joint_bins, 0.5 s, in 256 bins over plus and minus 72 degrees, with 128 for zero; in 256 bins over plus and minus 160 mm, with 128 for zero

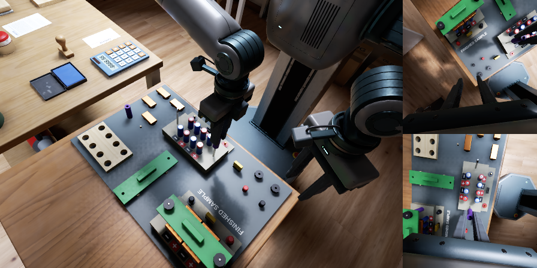R joints 104 8 -103 102 -78 76 -1, 519 62 140, 0 0 -100, -100 -3 0, 17. L joints 116 54 -110 121 -77 84 39, 505 282 198, 0 0 -100, -42 -91 0, 42. Torso joints 581. Camera 825 264 662, -44 -37 -82, -73 68 8

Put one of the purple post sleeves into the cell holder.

125 128 126 128 125 126 129 0 128 128 128 128 128 128 128 83 128
